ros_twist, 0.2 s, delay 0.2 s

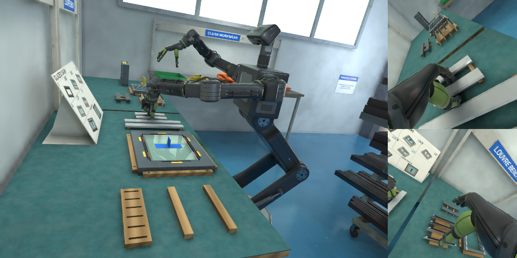R 497 -306 293, 17 0 -99, 99 0 17, 96, tips 15 -12 123, 21 106 124, 4 106 125, -13 107 122, -28 104 102. L 578 -32 26, -1 -3 -100, -15 99 -3, 40, tips 15 -19 124, 23 -74 125, 6 -74 126, -10 -40 66, -22 -39 60. Base. Camera 622 1275 454, -20 -92 -34, -98 16 14

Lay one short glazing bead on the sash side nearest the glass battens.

right_twist: {linear: {x: 0.000, y: 0.000, z: 0.000}, angular: {x: 0.00, y: 0.00, z: 0.00}}
right_gripper: {position: 0.096}
right_thumb: {thumb_x: 0.000, thumb_y: 0.000, thumb_z: 0.000}
right_index: {index_x: 0.000, index_y: 0.000, index_z: 0.000}
right_middle: {middle_x: 0.000, middle_y: 0.000, middle_z: 0.000}
right_ring: {ring_x: 0.000, ring_y: 0.000, ring_z: 0.000}
right_little: {little_x: 0.000, little_y: 0.000, little_z: 0.000}
left_twist: {linear: {x: 0.000, y: 0.000, z: 0.000}, angular: {x: 0.00, y: 0.00, z: 0.00}}
left_gripper: {position: 0.032}
left_thumb: {thumb_x: 0.000, thumb_y: -0.018, thumb_z: 0.000}
left_index: {index_x: 0.000, index_y: 0.020, index_z: 0.000}
left_middle: {middle_x: 0.000, middle_y: 0.030, middle_z: -0.005}
left_ring: {ring_x: 0.000, ring_y: 0.000, ring_z: 0.000}
left_little: {little_x: 0.000, little_y: 0.000, little_z: 0.000}
cmd_vel: {linear: {x: 0.000, y: 0.000}, angular: {z: 0.00}}
